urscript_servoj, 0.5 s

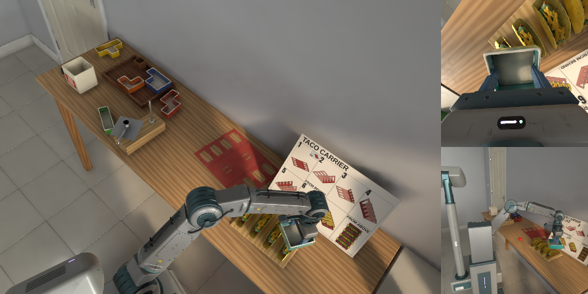R joints 90 35 -30 73 18 76 -9, -120 -556 125, 1 0 -100, 94 -35 1, 70. Torso joints 405. Base. Camera -324 38 1300, 45 -40 -80, -58 -81 7
servoj([1.5724, 0.6155, -0.5209, 1.2720, 0.3069, 1.3328, -0.1558])
rq_move(92)
set_torso([0.405])
set_base([0.000, 0.000, 0.0000])

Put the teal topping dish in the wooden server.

servoj([1.5697, 0.6133, -0.5215, 1.2735, 0.3056, 1.3328, -0.1538])
rq_move(80)
set_base([0.077, 0.000, 0.0128])
